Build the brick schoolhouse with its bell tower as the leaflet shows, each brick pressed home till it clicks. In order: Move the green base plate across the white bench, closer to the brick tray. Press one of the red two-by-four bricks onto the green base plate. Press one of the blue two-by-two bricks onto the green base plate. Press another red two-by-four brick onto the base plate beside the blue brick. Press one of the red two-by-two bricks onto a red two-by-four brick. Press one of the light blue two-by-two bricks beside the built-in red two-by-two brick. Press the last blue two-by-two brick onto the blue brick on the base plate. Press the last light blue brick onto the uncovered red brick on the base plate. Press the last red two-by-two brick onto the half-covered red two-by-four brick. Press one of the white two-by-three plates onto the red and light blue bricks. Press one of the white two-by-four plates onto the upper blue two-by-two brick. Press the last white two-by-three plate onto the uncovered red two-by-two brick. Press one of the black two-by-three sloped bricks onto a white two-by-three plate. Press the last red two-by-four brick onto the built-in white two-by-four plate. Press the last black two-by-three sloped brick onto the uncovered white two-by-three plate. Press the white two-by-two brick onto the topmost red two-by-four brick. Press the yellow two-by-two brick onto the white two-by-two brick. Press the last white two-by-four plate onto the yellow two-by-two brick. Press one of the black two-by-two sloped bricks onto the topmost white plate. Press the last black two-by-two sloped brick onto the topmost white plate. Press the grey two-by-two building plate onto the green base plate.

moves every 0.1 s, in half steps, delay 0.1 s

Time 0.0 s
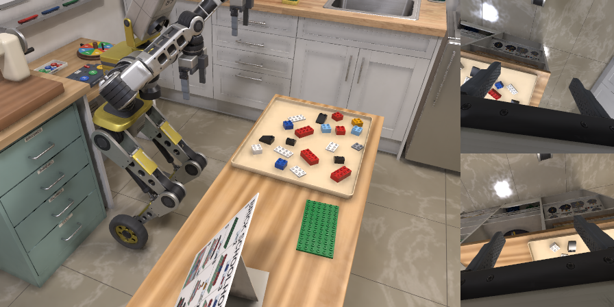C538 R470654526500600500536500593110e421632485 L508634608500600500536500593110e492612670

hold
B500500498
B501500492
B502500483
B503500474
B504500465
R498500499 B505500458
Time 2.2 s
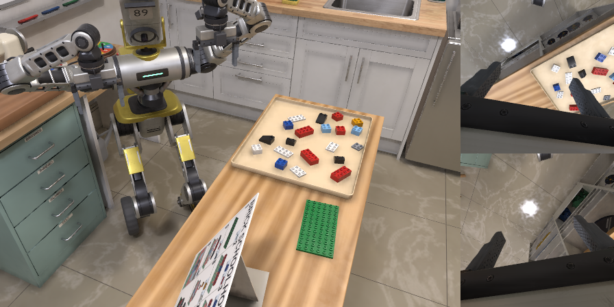C538 R397654497500600500595500533110e331632509 L484633520500600500594500533110e520612569

B507500434
B507500440
B506500447
B505500454
B504500461
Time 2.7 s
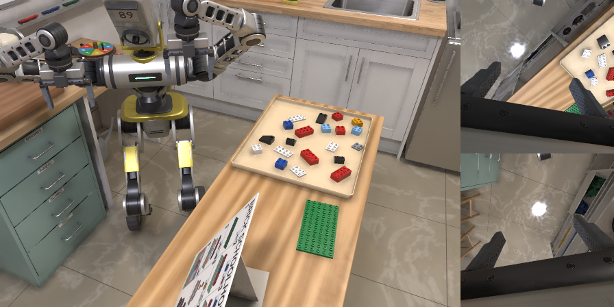C538 R376654500500600500599500510110e315632526 L466634503500600500599500510110e513612544

R503500499 L502500501 B504500469
B503500477
B502500486
L502500501 B502500495
L502500501 B508500508
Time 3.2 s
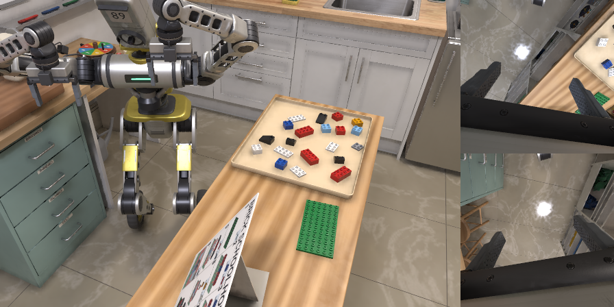C538 R368654503500600500600500501110e311632532 L458634498500600500600500501110e509612536

B521500523
R502500496 B537501538
R502502494 L502502496 B549502550
L503502497 B556503557
R503500499 B557503559
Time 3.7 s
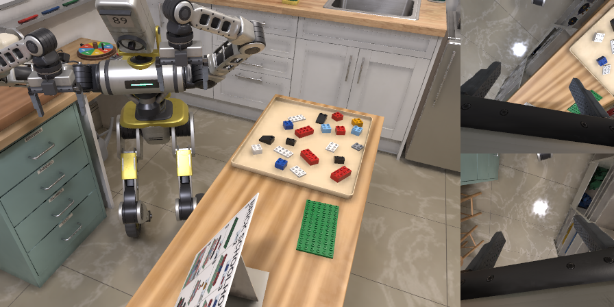C538 R380654480500600500599500514110e322632497 L470634487500600500599500514110e518612530

B554503555
B546502547
B533501534
B517500519
R496498505
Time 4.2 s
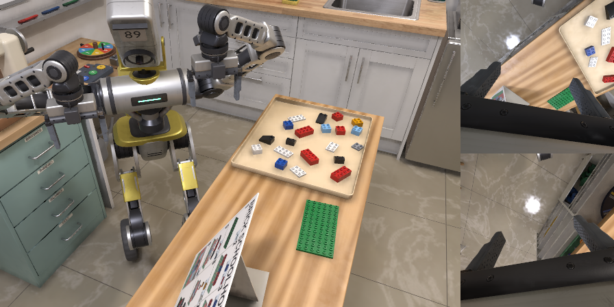C538 R403654451500600500595500530110e340632462 L490634472500600500595500531110e528612524

L497498503
hold
hold
hold
hold
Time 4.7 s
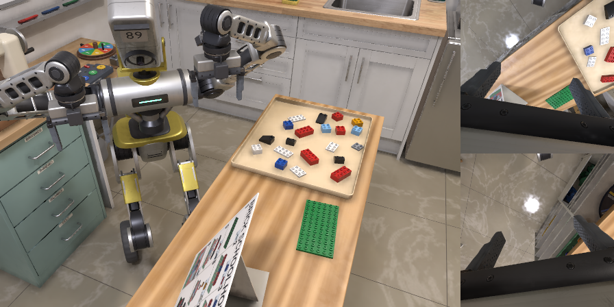C538 R402654451500600500595500531110e339632463 L490634473500600500595500531110e528612525

R500502485506508501500 L511508496500490500500e502496510
R501506468513516499500e509500495 L524518491500478500500e505492519
R506510452523526497500e512494497 L537528486500466500500e506492527
R506508446531534494500e516486498 L547536483500456500500e510498522
R509508440537540490500e520482498 L557542479500448500500e517510516
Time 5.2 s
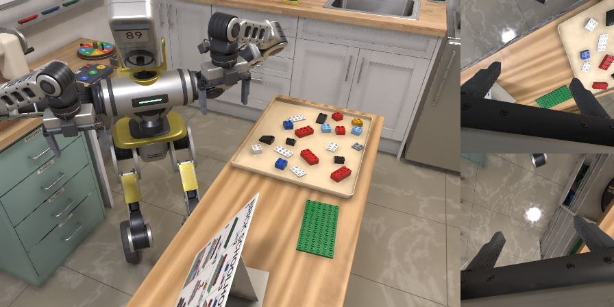C538 R403655442504599516599494512110e342631462 L497639470500600500585500552110e529611529

R511508439539546486500e526490491 L562546477500442500500e522516510
R513506440539548484500e525508483 L563548475500440500500e521518507
R515504441537548481500 L563548475498440499500
R517504442536548477500 L563548475498440499500
R518502443534548473500 L563548475500440500500
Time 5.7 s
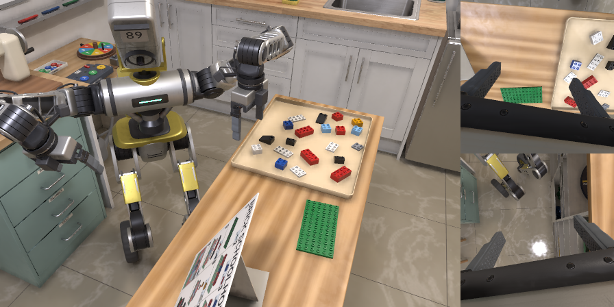C538 R407657426533584543592482465110e348634457 L514652464500600500544500590110e535616530

R519500441531548470500 L565548476500438500500
R520498439528548466500 L564550478500438500500
R519498436527548464500 L562548477500440500500
R519496432523548462500 L563548475498440499500
R518496429519548460500 L563550475498440499500
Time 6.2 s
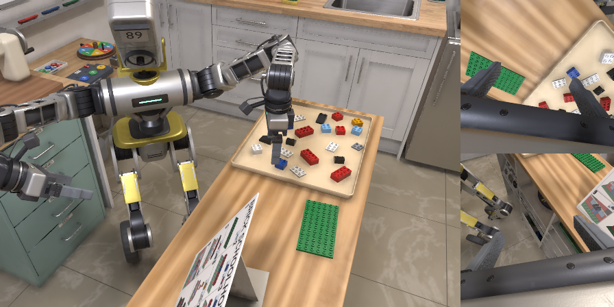C538 R412656409574555538559473424110e347644454 L531665457500600500488500599110e538622528

R519494427516548459500 L563550475500440500500
R518494423511548459500 L563550475500440500500e508530477
R516494418507546459500 L562550477501440498500e508534477
R515494421503542462500 L565552476498440499500e507536475
R512496427501536468500 L563552475498440499500e502534470
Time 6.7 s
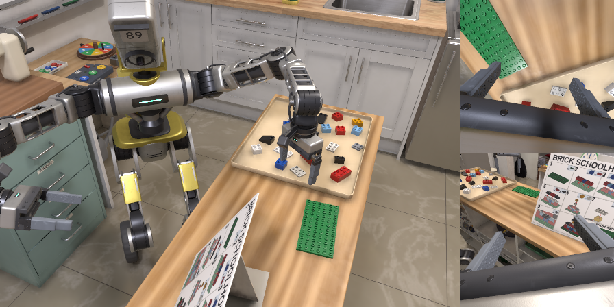C538 R416655388598520504511468406110e342654454 L549679450500600500436500577110e540630522

R509498440499526478500 L563552475500442500500e499540467
R508500458498516484500 L561554476500444500500e499544462
R505500478497508492500 L554554480500448500500
R501500492499504497500 L545548482499456497500
L532538488499470497500
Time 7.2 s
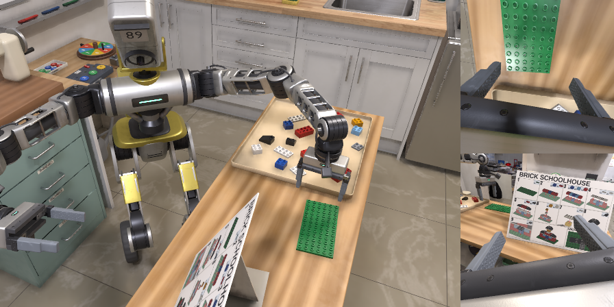C538 R418655378599507490493467406110e344658453 L564693445500600500407500537110e539641512

L520530494500484500500
L510518498500492500500
hold
hold
hold
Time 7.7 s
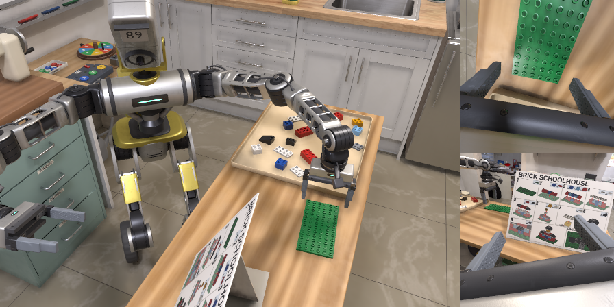C538 R418655378599507490493467406110e344658453 L566697444500600500404500529110e538644510

L498512499
L496526500500502500500
L497536503
L499536502
L500530500
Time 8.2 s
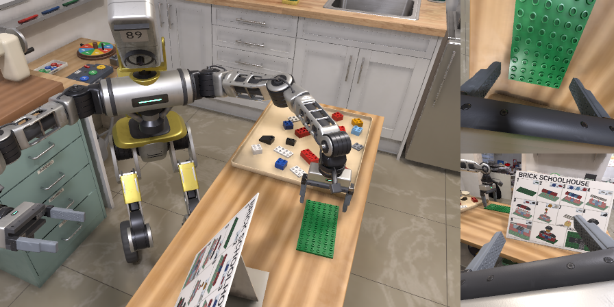C538 R418654378599507490493467406110e344658453 L566704444500600500405500530110e539646511

L500520500
L500510500
hold
hold
L500500500500500500460
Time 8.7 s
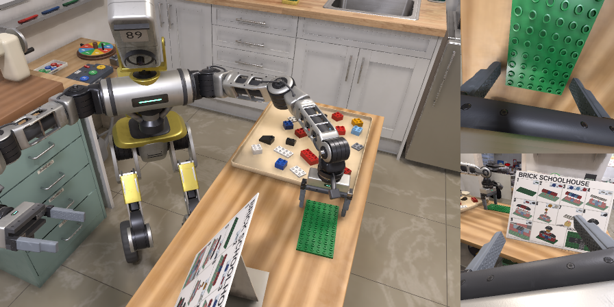C538 R418654378599507490493467406110e344658453 L566707444500600500405500530110e540647511

L500500500500500500460
L500500500500500500460
L500500500500500500490
L500500500500500500490
L500500500500500500490
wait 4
L498486499500506500500
L497476501500514500500
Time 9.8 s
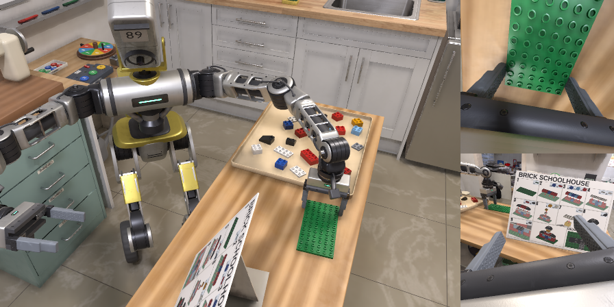C538 R418655378599507490493467406110e344658453 L566706444500600500405500531095e540647511

R500500500 L496478500500528500500
L497488503500542500500
L495494502500556500500
L495496502500564500500
L493500501500568500500
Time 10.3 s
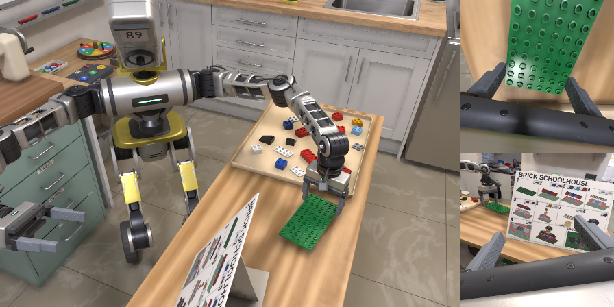C538 R418655378599507490493467406110e344658453 L565703444500600500427500568095e540646512

L495504502500568500500
L495504502500568500500
L493504501500568500500
L493504501500570500500
L495504502499570502500e502498505
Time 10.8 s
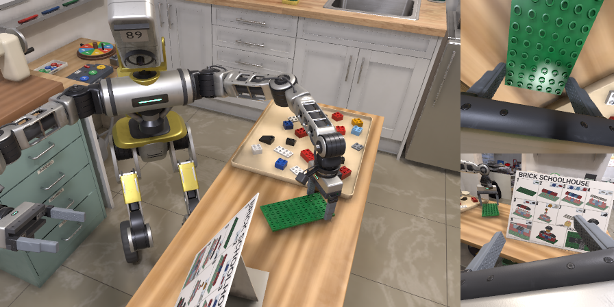C538 R418655378599507490493467406110e344658453 L563704445501600500482500598095e542647514

L495506502499568502500
L493504501500564500500
L495506502500554500500
L495506502500544500500
L497508501500530500500
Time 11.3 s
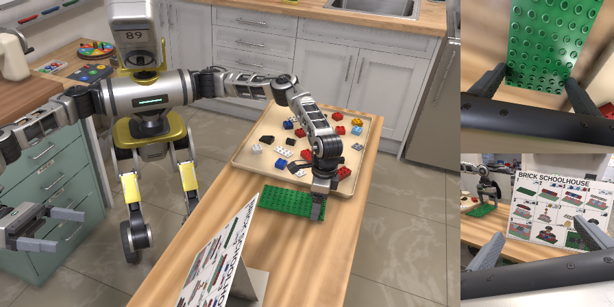C538 R418655378599507490493467406110e344658453 L562705445500600500536500593095e543647515

L497508501500516500500
L500508500500506500500
L500506500
hold
hold
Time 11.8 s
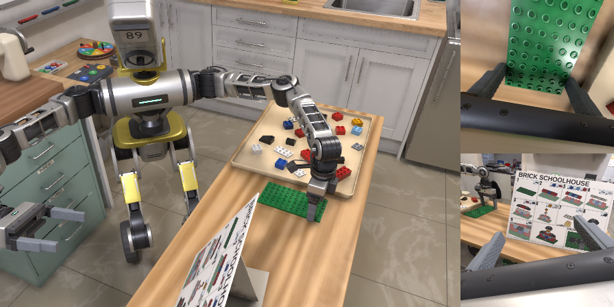C538 R418655378599507490493467406110e344658453 L561707446500600500543500590095e543648515

hold
L500500500500500500514
L500500500500500500510
hold
hold
L500488500
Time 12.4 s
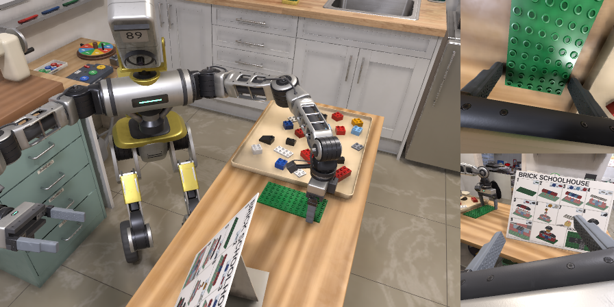C538 R418655378599507490493467406110e344658453 L561707446500600500543500590105e543648515

L501468503
L502448516500506500500
L503436538500514500500
L505436568500524500500
L507442595500532500500
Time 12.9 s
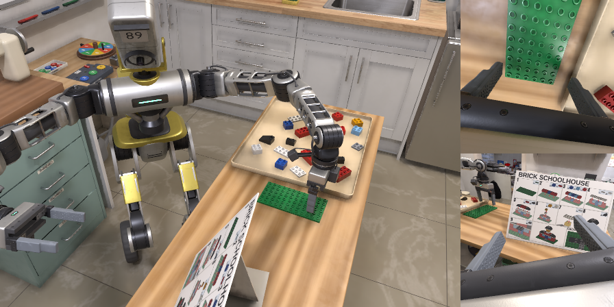C538 R418655378599507490493467406110e344658453 L562695451500600500550500587105e546642524

L510456613500538500460e536488612
L511468620500542500460
L509482624502544501460
L509496624502544501472
L509510615502540501500
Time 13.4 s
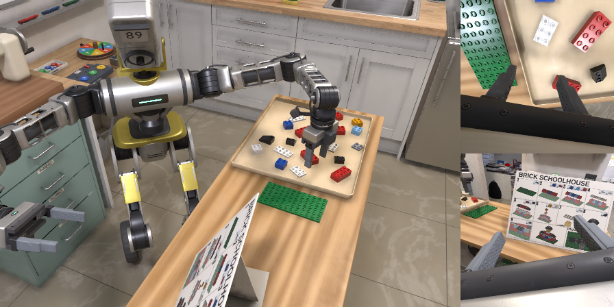C538 R418655378599507490493467406110e344658453 L564686482500600499578500563049e554647556

L508522602502536501500
L506530577502528501500
L504534550502516501500
L502528525503508499500
hold
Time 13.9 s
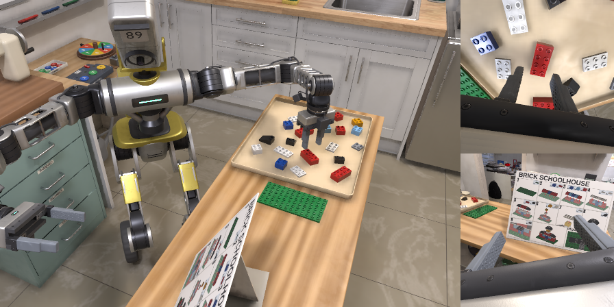C538 R418655378599507490493467406110e344658453 L566693503500600499591500542044e554659571

L499504502502500501500
L500500500
hold
L500510500
L502528501
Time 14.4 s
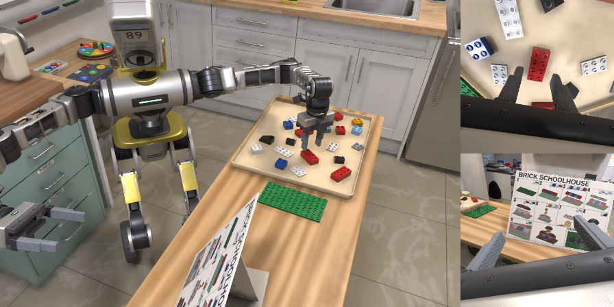C538 R418655378599507490493467406110e344658453 L566694503500600500591500541044e554659571

L504542502500498500500
L502546501
L500538500
L500526500
L500514500
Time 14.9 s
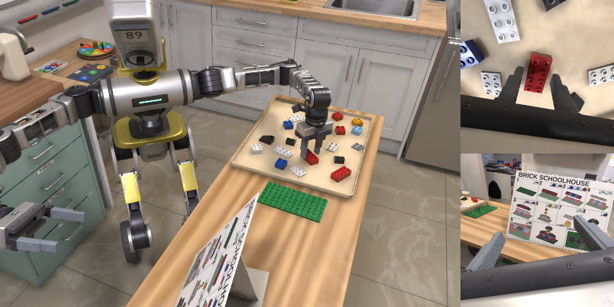C538 R418655378599507490493467406110e344658453 L566704503500600500591500542044e553662573

hold
hold
L500500500500500500460
L500500500500500500460
L500500500500500500460
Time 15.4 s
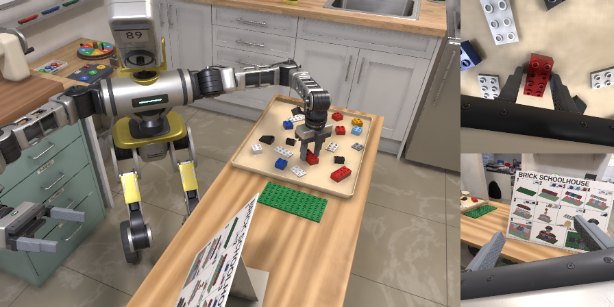C538 R418655378599507490493467406110e344658453 L566705503500600500591500542031e553662573

L500500500500500500490
L500500500500500500490
L500500500500500500490
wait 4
L499482497
L493466491500496500500
L482456472500488500500
L468454453500480500500
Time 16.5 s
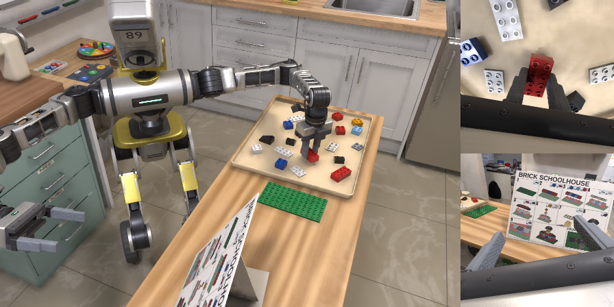C538 R418654378599507490493467406110e344658453 L565699501500600500589500546031e554659571

L452456431500470500500e506446437
L441464415500462500500e500434424
L438474407500460500500
L434484406499458502500
L432498405497458501500
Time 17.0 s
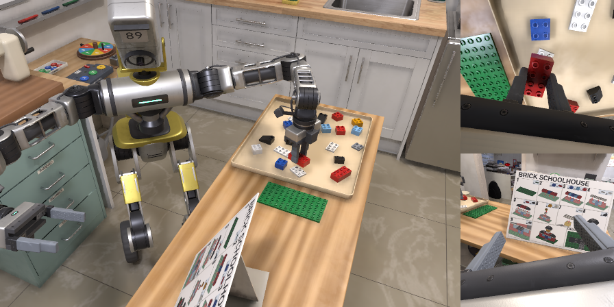C538 R418655378599507490493467406110e344658453 L549690479500600501569499573031e553644550

L436508407497460501500
L445522417497464501500
L455530432497470501500
L471534457498480499500
L484530478500490500500
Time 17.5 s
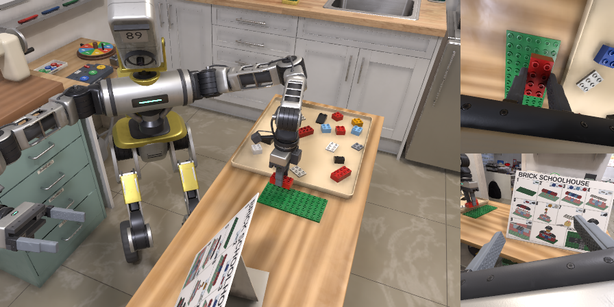C538 R418655378599507490493467406110e344658453 L536696459500600500544500590031e548639530

L495520491
hold
hold
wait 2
L499508502
L499518502
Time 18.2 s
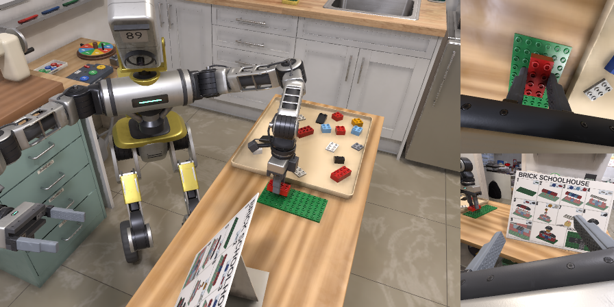C538 R418655378599507490493467406110e344658453 L535698458500600500543500590031e548640529

L500520500e500500500
L500514500
L498506499
hold
hold
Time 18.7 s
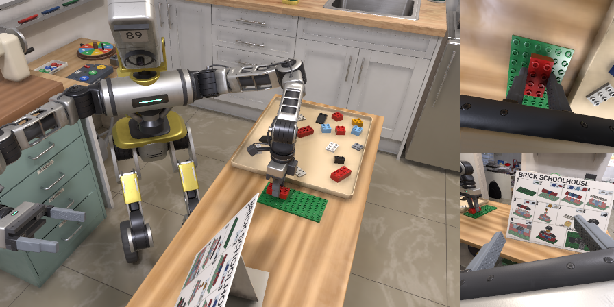C538 R418655378599507490493467406110e344658453 L535702458500600500543500590031e548641529

L500500500
hold
L502502501
L502504501498500499500
L500506500
L500508500
L500516500
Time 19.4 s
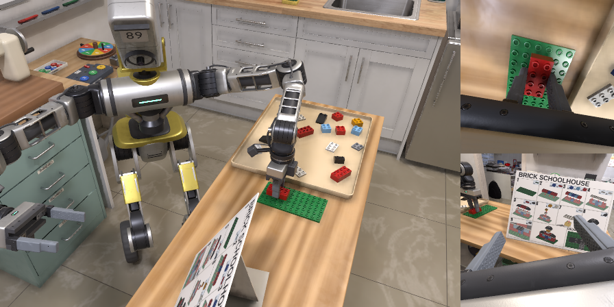C538 R418655378599507490493467406110e344658453 L535703458501600499543501590031e548641529

L500524500
L500528500
hold
L500514500
L499504502
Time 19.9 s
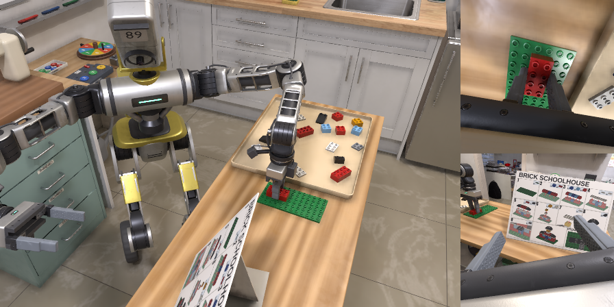C538 R418654378599507490493467406110e344658453 L535704458501600499543501590031e548642529

L499502502
hold
L500502500
hold
L500502500501500503514
L500502500501500503513
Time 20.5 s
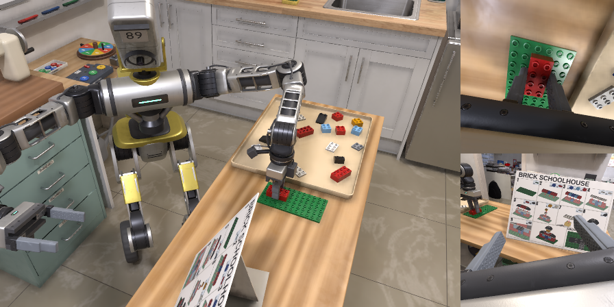C538 R418654378599507490493467406110e344658453 L535704458501600499543501590033e548642529

hold
hold
L500496500
L500480500
L499464502
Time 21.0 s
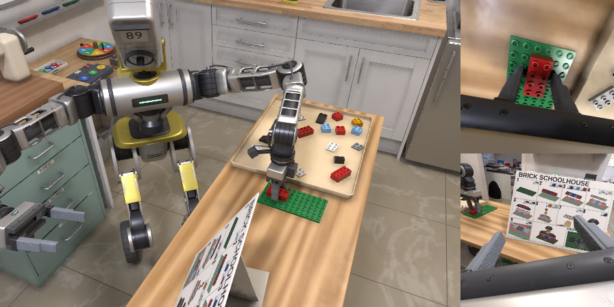C538 R418655378599507490493467406110e344658453 L535703458500600499543501590044e548641529

L495462511
L491468525501502498500
L487472551501504498500
L488476578500508500500e519500572
L502482601500510500500
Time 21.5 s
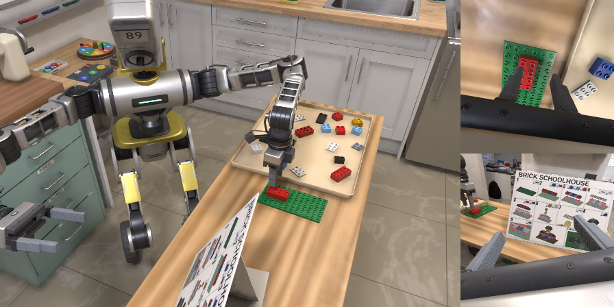C538 R418655378599507490493467406110e344658453 L533694469501600499546501589044e550640539

L516488614502510501500
L531498603502510501500
L538506582502508501500
L533516554502506501500
L522522529
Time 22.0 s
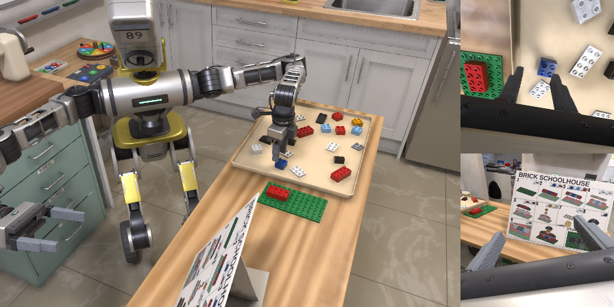C538 R418654378599507490493467406110e344658453 L540694492500600499553501585044e554651562

L510516511
L503506503
hold
hold
L500514500
L500528500500502500500
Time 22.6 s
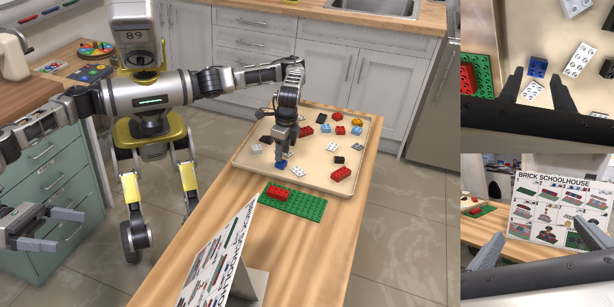C538 R418655378599507490493467406110e344658453 L541697494500600500553500585044e555653564

L502536501
L502534501
L500526500
L500516500
hold
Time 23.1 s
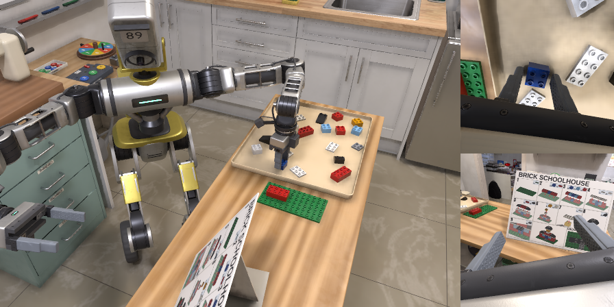C538 R418655378599507490493467406110e344658453 L541705494500600500554500584044e555655565

hold
L500500500500500500460
L500500500500500500460
L500500500500500500461
hold
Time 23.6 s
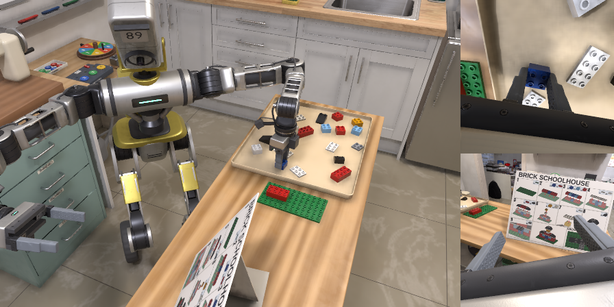C538 R418655378599507490493467406110e344658453 L541705494500600500554500584031e555655565

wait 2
L499482497
L500464491
L505452469500496500500e498462469
L509450445e496446448
L512454422500494500500e493446427
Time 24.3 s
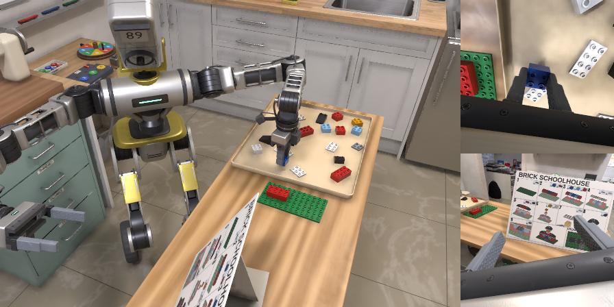C538 R418654378599507490493467406110e344658453 L542696487500600500552500585031e554648558

L514466408500492500500e487452414
L515480400500492500500e480458406
L516494398498492499500e475470406
L516512402498492499500e474486410
L513526414498494499500e474498419
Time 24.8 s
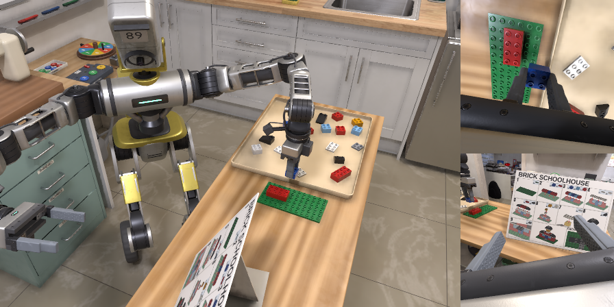C538 R418655378599507490493467406110e344658453 L546692462499600500546500589031e549639533

L507536438498496499500
L503540464
L499540487498498499500
L497536497
L499522502
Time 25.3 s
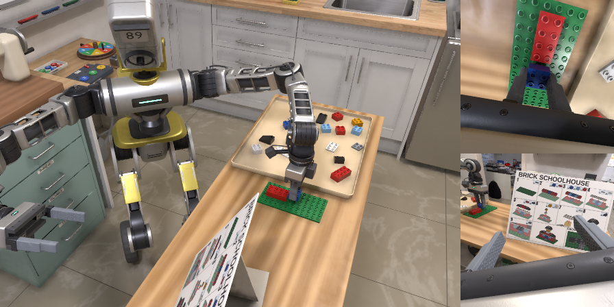C538 R418655378599507490493467406110e344658453 L546701452500600500544500590031e546642524

hold
hold
hold
L497500501
L495500502501500498500
L495502502
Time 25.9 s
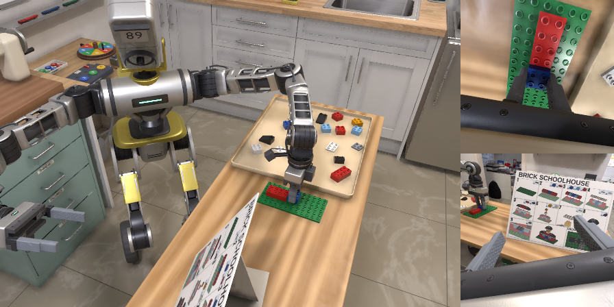C538 R418655378599507490493467406110e344658453 L546702453500600500544500590031e546642525

L497504501
L500506500
L500508500
L500514500
L500520500
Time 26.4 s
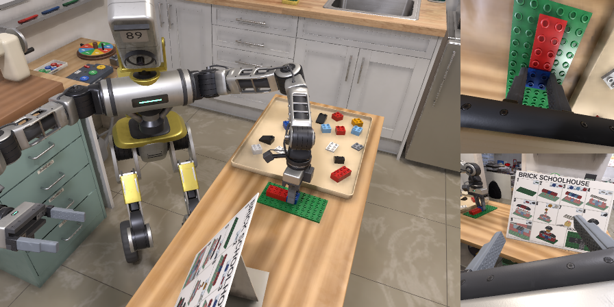C538 R418654378599507490493467406110e344658453 L546704453501600500544500590031e547642525

L500522500
hold
L500510500
L500504500
L500502500
hold
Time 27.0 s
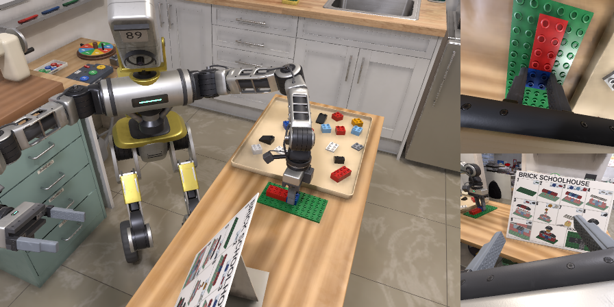C538 R418655378599507490493467406110e344658453 L546704453501600500544500590031e547643525

hold
L500502500502500501515
L500502500502500501513
hold
hold
L500488500
